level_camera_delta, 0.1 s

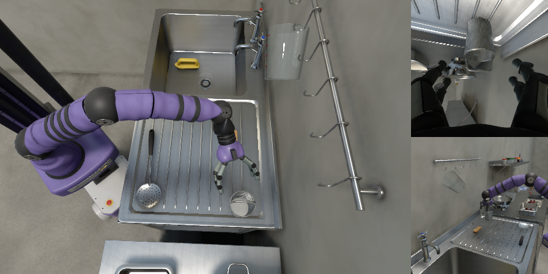R 111 803 192, 25 64 -72, 94 1 34, 115, tips 18 -66 147, 18 66 147, -18 65 147, -18 -65 147. Camera 965, 0 91 41, 100 0 0

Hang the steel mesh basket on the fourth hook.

R504535490485500494501t500499500i500500500m500500500r500500500
